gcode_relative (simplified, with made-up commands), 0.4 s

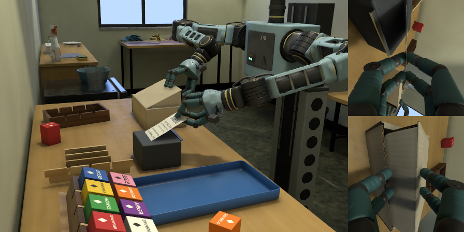R 480 17 920, 70 17 -69, 71 0 71, 43, tips 19 -29 131, 19 30 131, -19 32 131, -19 -29 131. L 571 342 929, 72 -58 -37, 46 0 89, 0, tips 19 6 130, 19 -5 130, -19 -6 131, -19 5 131. Base. Camera 915 1276 1234, -31 -90 -30, -95 32 1

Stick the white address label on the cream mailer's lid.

T1 G91 G1 X-9.2 Y-0.1 Z-31.2 A-0.3 B3.8 C-0.3 S42.5
T1 M100 (index) 0.0 -1.0 0.0
T1 M100 (middle) 0.0 -1.7 0.4
T2 G91 G1 X6.2 Y1.6 Z55.3 A-0.3 B12.7 C0.0 S0.0
